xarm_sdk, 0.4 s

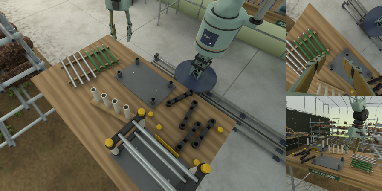R 764 -329 203, 13 11 -99, -58 81 2, 76. Camera 1248 312 777, -39 -36 -85, -69 72 1
arm.set_servo_cartesian([764.4, -329.1, 203.1, 178.9, 9.7, -144.6])
arm.set_gripper_position(365)

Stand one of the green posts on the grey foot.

arm.set_servo_cartesian([784.2, -414.2, 140.2, 179.8, 16.3, -121.5])
arm.set_gripper_position(166)
